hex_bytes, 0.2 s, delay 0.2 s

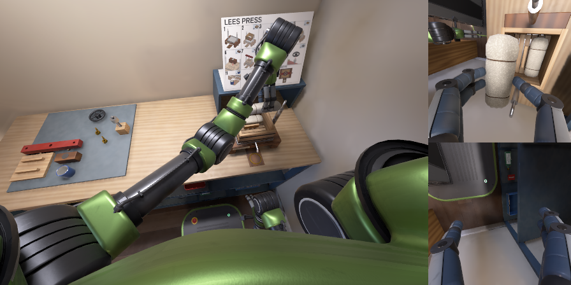R 195 823 61, -4 97 24, -15 -25 96, 126, tips 0 -75 146, 12 74 147, -12 74 147. L 201 436 431, 11 93 -34, -11 35 93, 44, tips 0 30 145, 12 -31 147, -12 -31 147. Base. Head -9 60. Camera 1526, 0 87 50, 100 0 0

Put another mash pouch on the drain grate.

8008008008008008000008008008008008008008008008008038A2946800800800C3E800800800800800800800800800800800800800800
